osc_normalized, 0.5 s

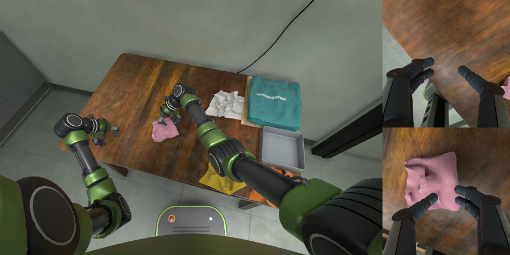R 588 116 60, 4 8 -100, 36 -93 -6, 30, tips 0 -24 145, 12 23 146, -12 23 147. L 479 403 92, 8 9 -99, 60 -80 -2, 44, tips 0 31 146, 12 -30 147, -12 -30 147. Base. Head 0 60. Camera 101 2 859, 50 0 -87, 0 -100 0

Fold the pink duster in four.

[0.022, -0.049, -0.207, -0.016, 0.064, -0.028, 0.52, 0.000, 0.000, 0.000, 0.000, 0.000, 0.000, 0.000, 0.000, 0.000, 0.000, 0.000, 0.000, 0.000, 0.000, 0.000, 0.31, 0.000, 0.000, 0.000, 0.000, 0.000, 0.000, 0.000, 0.000, 0.000, 0.000, 0.000, 0.000, 0.000, 0.000]
